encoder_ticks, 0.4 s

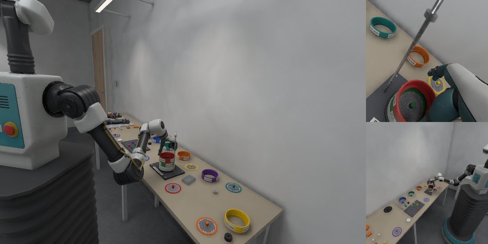R joints 10 25 106 3 -82 41, 482 -399 133, 7 4 -100, 81 -59 3, 96, tips 15 -16 121, 22 110 123, 4 109 125, -10 42 58, -22 41 53. Torso joints 405. Base. Camera -530 -608 609, 96 11 -26, 14 -99 7
2157,2329,3258,2087,1117,2520,96,15,-16,121,22,110,123,4,109,125,-10,42,58,-22,41,53,405,0,0,2048

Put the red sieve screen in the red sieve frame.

2069,2255,3399,1952,994,2612,67,15,4,125,24,83,126,6,84,126,-10,41,66,-21,39,60,405,0,0,2048
